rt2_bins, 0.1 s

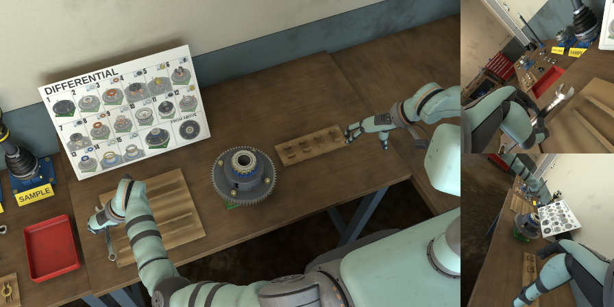R 378 -159 216, 0 0 -100, 58 82 0, 81, tips 13 -8 104, 18 86 105, 4 86 105. L 488 541 34, 5 3 -100, -2 -100 -3, 3, tips 14 -27 90, 15 -48 91, 6 -37 55. Base. Camera -74 382 1180, 49 -18 -85, -37 -93 -1

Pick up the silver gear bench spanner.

0 128 128 128 128 128 128 2 128 128 128 128 128 128 128 128 128 126 118 128 126 127 129 255 128 128 128 128 128 128 128 128 128 128 128 128
